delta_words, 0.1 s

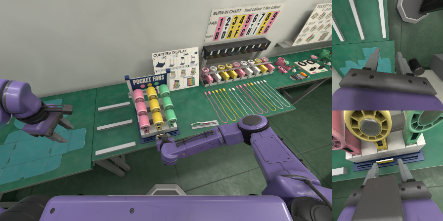R -21 706 309, -18 71 68, 97 0 26, 56. L -380 437 207, 0 100 0, 0 0 -100, 46. Base. Head 0 54. Camera 761, 0 81 58, 100 0 0

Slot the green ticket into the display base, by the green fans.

R right 48 up 26 near 19 cw 1 L right 0 B500500500
